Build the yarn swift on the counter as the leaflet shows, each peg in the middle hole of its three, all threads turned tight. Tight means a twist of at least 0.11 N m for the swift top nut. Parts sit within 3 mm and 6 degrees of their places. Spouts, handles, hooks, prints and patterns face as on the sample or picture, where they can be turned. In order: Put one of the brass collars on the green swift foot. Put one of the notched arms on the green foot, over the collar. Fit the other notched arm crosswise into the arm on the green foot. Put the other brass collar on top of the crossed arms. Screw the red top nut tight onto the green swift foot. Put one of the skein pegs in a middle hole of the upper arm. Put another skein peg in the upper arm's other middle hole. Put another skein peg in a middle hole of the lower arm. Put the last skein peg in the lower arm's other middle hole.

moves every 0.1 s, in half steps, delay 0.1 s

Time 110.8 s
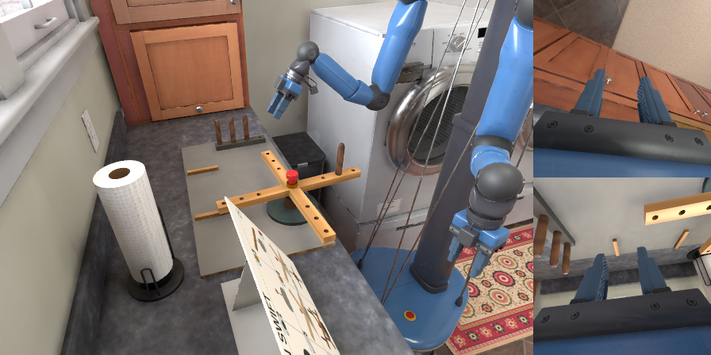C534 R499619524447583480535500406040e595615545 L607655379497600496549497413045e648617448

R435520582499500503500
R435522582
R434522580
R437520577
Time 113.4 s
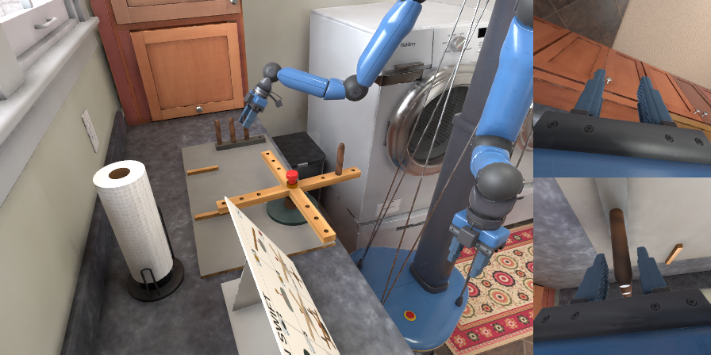C534 R470644559446582480535500406040e579609555 L607655379498600496549497413045e648617448

hold
hold
hold
hold
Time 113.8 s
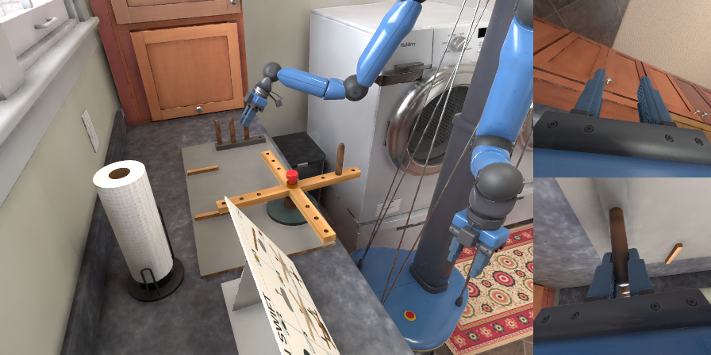C534 R470644559446582479535500406020e579609555 L607655379498600496549497413045e648617448

hold
R500488500
R501474497
R501464488
R500464470500498500500
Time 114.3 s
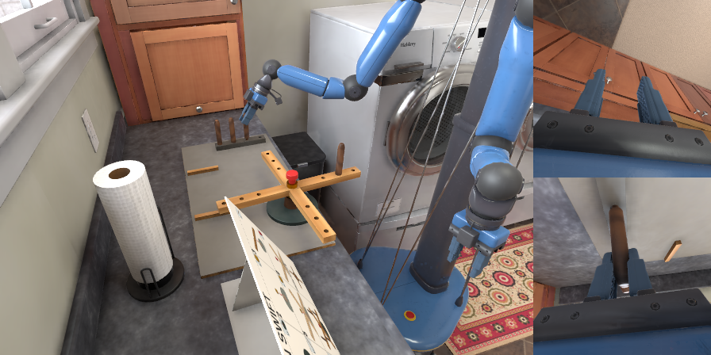C534 R470641558446582480535500406020e579609555 L607655379498600496549497413045e648617448

R502468436498496501500
R503476412498494501500
R505480398500494500500
R503480394500494500500
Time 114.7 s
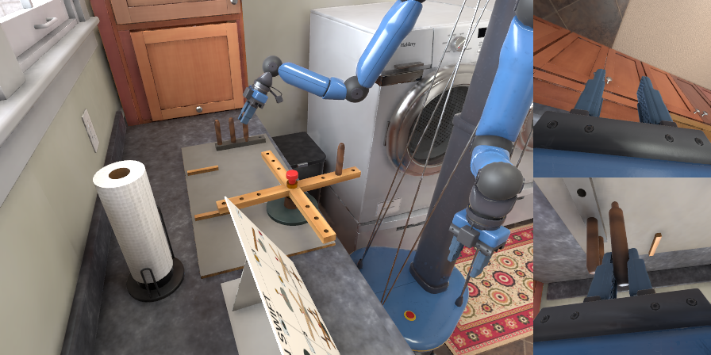C534 R471634544447582478538500408019e578609551 L607655379498600496549497413045e648617448

R503480394500492500500
R503478394500492500500
R505478393497494499500
R505478393498494501500
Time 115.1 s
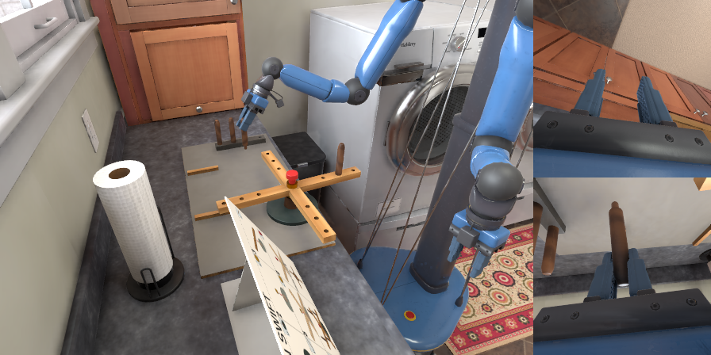C534 R471630520448582476543500410019e577609544 L607655379498600496549497413045e648617448

R504478392500492500500
R502478393500492500500
R503478394500494500500
R503478394500494500500
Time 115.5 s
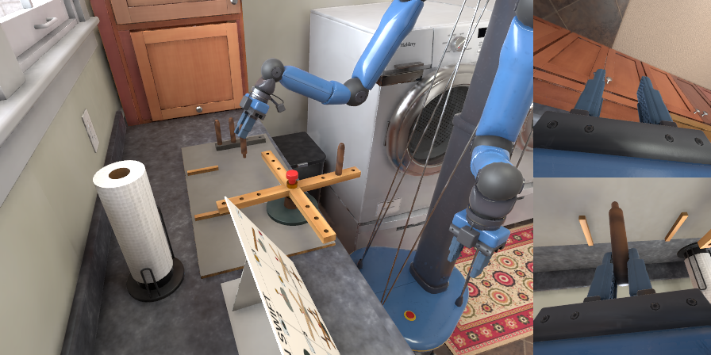C534 R472626497449582473547500412019e574606536 L607655379498600496549497413045e648617448

R505478393498492501500
R505480393498492501500
R504480396500494500500
R505480393500494500500
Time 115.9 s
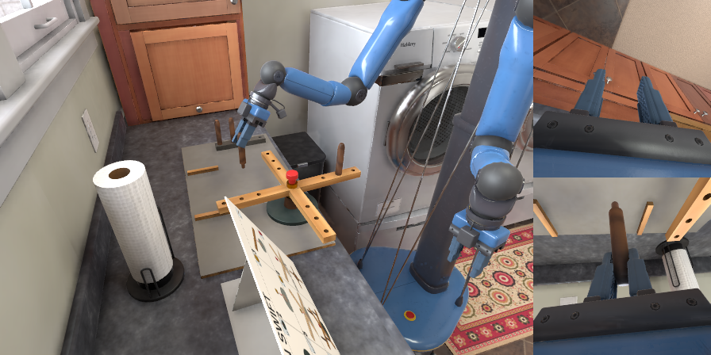C534 R473621473451582470552500414019e569602526 L607655379498600496549497413045e648617448

R505484393500492500500
R505486393500492500500
R503490399498494501500
R504494410498494501500
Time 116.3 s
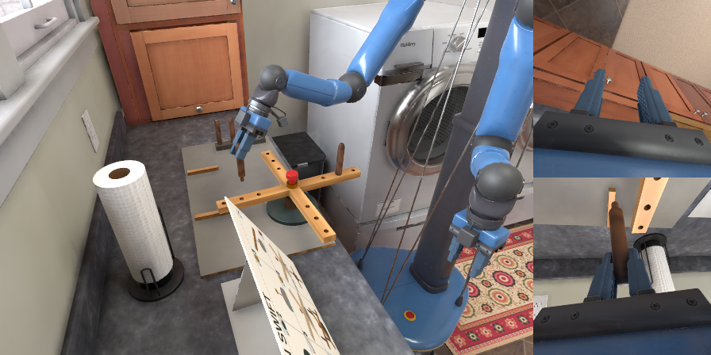C534 R473618449452582468556500417019e565594514 L607655379498600496549497413045e648617448

R503500433
R502506456500498500500
R502506478
hold
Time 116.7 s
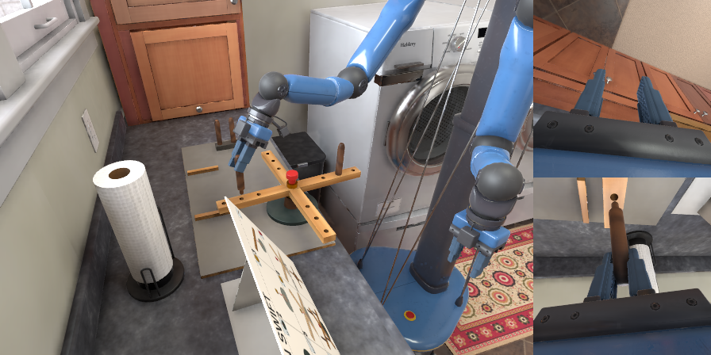C534 R474619436453582467558500419019e562587505 L607655379498600496549497413045e648617448

hold
hold
hold
R498506501
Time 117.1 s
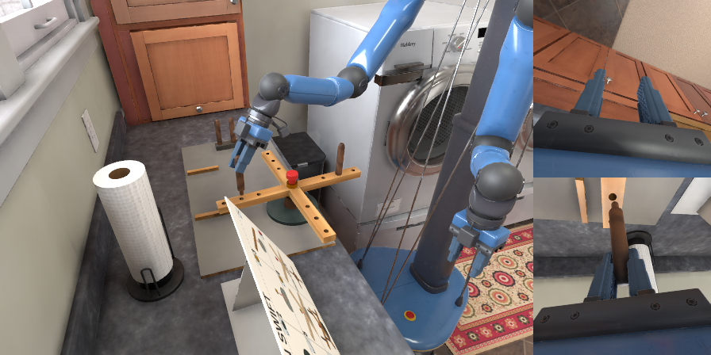C534 R474619436453582466558500419019e562587505 L607655379498600496549497413045e648617448

R497514504
R497518504
R499518503499500498500
R498518501500500496500
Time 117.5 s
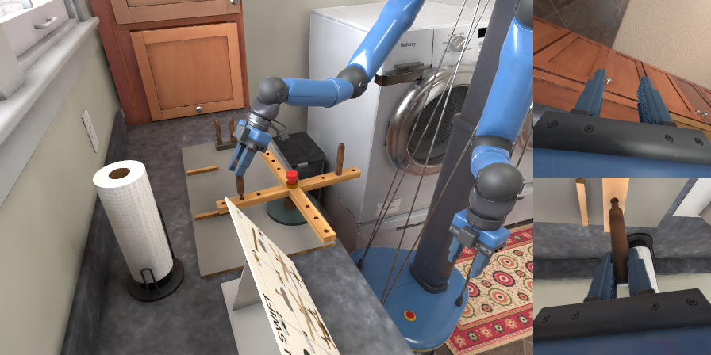C534 R473622436453582466558500419019e562587505 L607655379498600496549497413045e648617448

R496518500502500495500
R495522498502500495500
R494528497502500495500
R496532497502500495500
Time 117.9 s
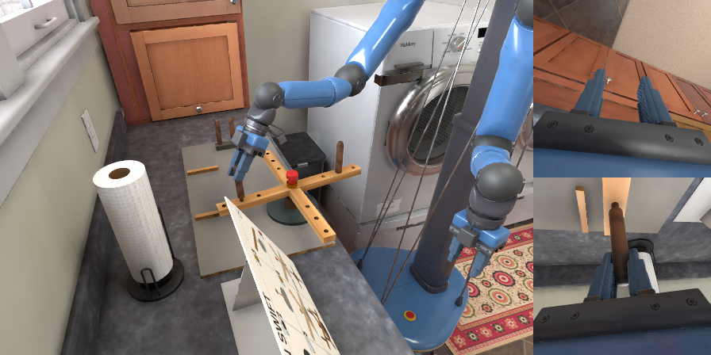C534 R472626436457584467558498419019e561585505 L607655379497600496549497413045e648617448

R497536499503500496500
R497540499
R497538499501500497500
R497530499
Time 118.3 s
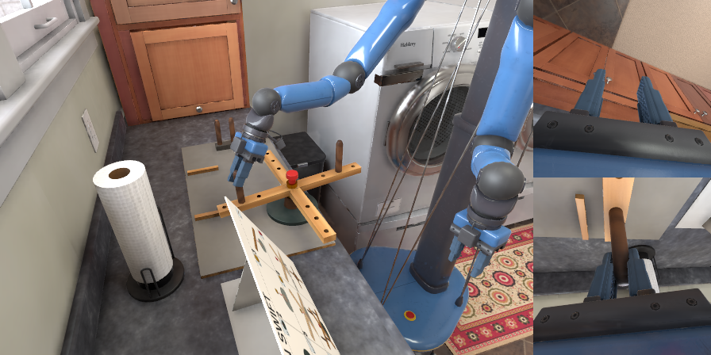C534 R472630436458585468558498419019e559583504 L607655379497600496549497413045e648617448

R498526501
R498516501501500502500
R501504502499500503500
R505490502498500508500
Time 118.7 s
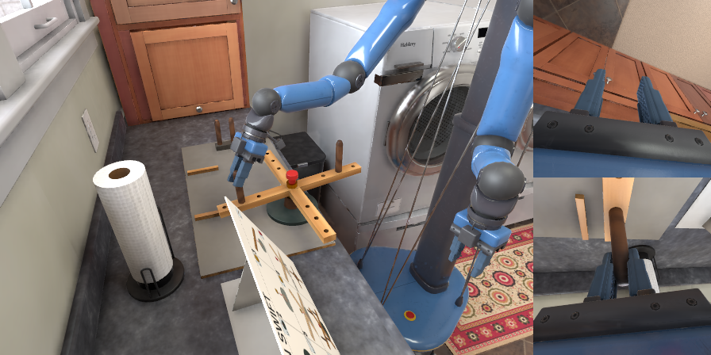C534 R472630436459585468558498419019e559582504 L608655379497600496549497413045e648617448

R511478503496500514500
R512476505494500514500
R510480506497500511500
R506488503498500505500
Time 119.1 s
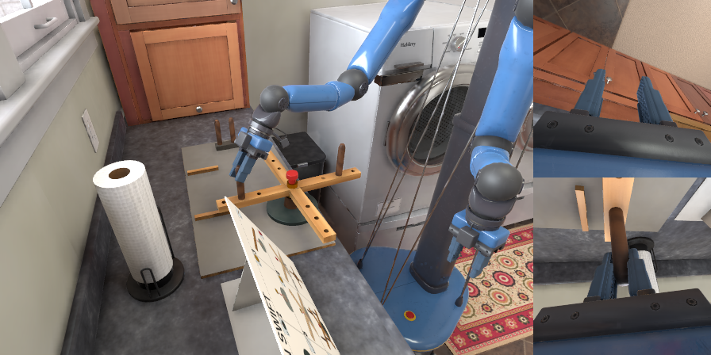C534 R474626437451580465558500419019e564589506 L607655379498600496549497413045e648617448

hold
hold
R494508497504500491521
R490514494506500486500
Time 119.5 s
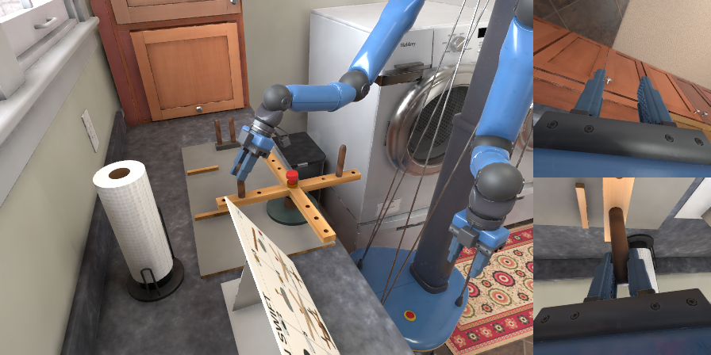C534 R474626437451580465558501419019e565591507 L607655379498600496549497413045e648617448

R491508496503500489500
R497502499
hold
hold
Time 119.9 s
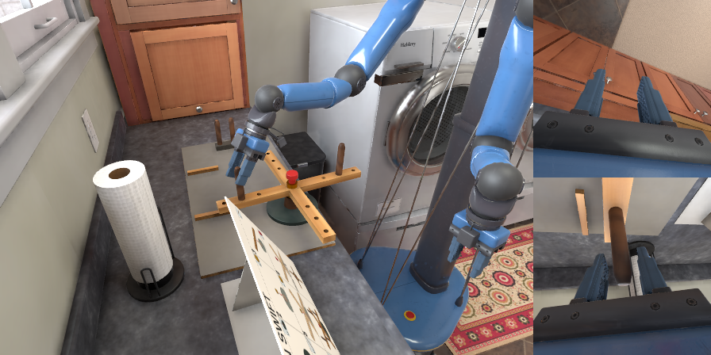C534 R473628436456584467558499419040e561585505 L607655379498600496549497413045e648617448

hold
R500500500
hold
hold
hold
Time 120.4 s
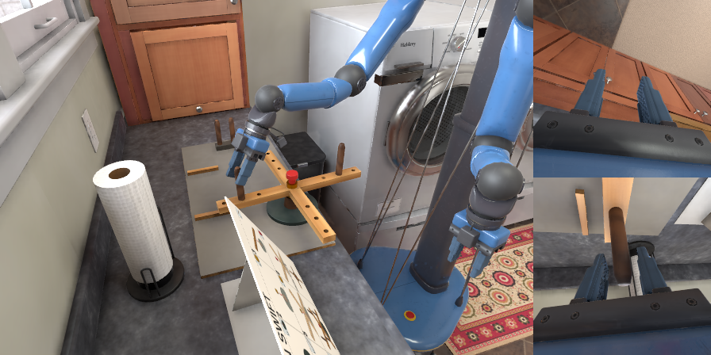C534 R473628436456584467558499419040e561585505 L607655379498600496549497413045e648617448

R500482500
R501462502
R501436506
R499420514502502499500
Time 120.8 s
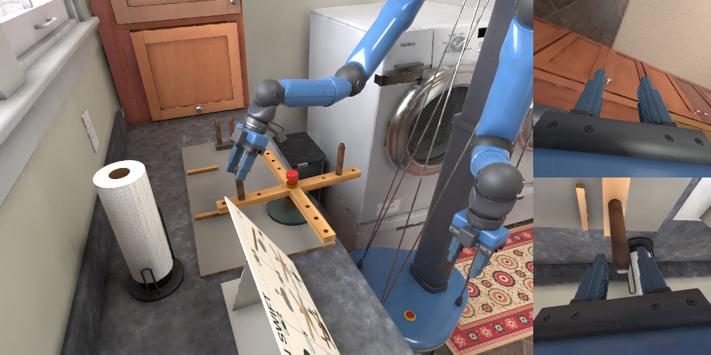C534 R473624436456584467558499419040e561585504 L607655379498600496549497413045e648617448

R493420542502504499500
R489436574502506499500
R488462597501506497500
R487482607501506497500
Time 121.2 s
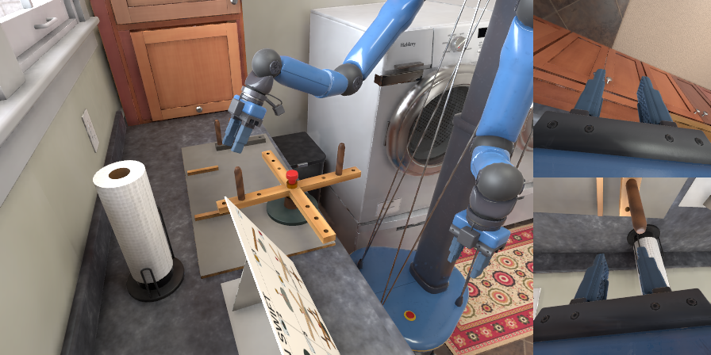C534 R471606448455584470555499417040e559585507 L607655379498600496549498413045e648617448

R485500612503506496500
R484508610504506498500
R487516607502506499500
R487520607501508497500
